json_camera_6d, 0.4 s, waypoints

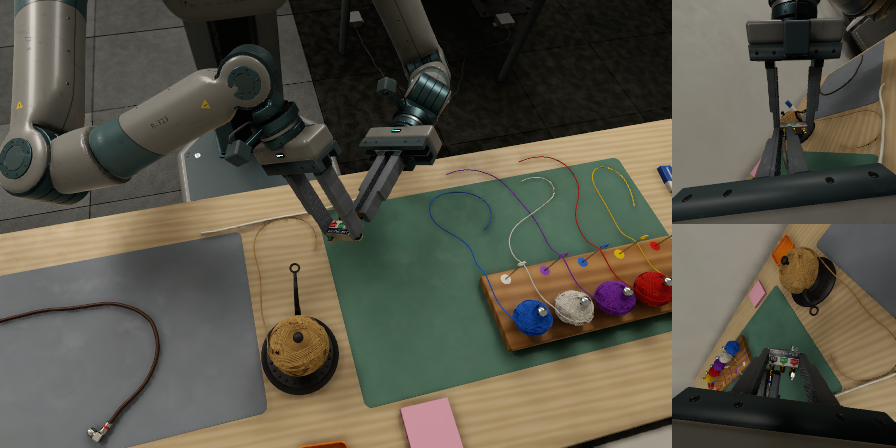R 8 4 684, 47 75 46, -67 -4 74, 54. L 42 -20 688, -47 80 -37, -73 -11 67, 10. Base. Camera 1519, 4 -47 -88
{"right": {"position": [0.008, 0.004, 0.684], "rotation": [-0.581, 0.656, -0.482, -0.666, -0.043, 0.744], "gripper": 0.054}, "left": {"position": [0.042, -0.020, 0.688], "rotation": [-0.496, -0.587, -0.640, -0.732, -0.113, 0.672], "gripper": 0.010}, "base": [0.000, 0.000, 0.000]}

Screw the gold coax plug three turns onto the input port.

{"right": {"position": [0.008, 0.004, 0.683], "rotation": [-0.578, 0.655, -0.486, -0.671, -0.042, 0.740], "gripper": 0.044}, "left": {"position": [0.041, -0.020, 0.687], "rotation": [-0.161, -0.499, -0.851, -0.869, -0.338, 0.362], "gripper": 0.025}, "base": [0.000, 0.001, 0.000]}
